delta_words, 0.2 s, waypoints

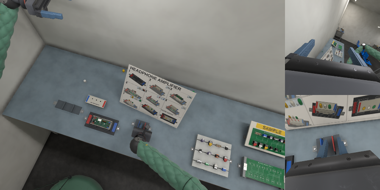R 75 1192 293, 22 70 68, 95 -1 -30, 30. L -278 569 612, 99 7 -11, -10 -14 -99, 110. Camera 1230, 5 92 39, 100 -5 0

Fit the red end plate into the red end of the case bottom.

R right 0 close 30 L right 0 tipaway 0
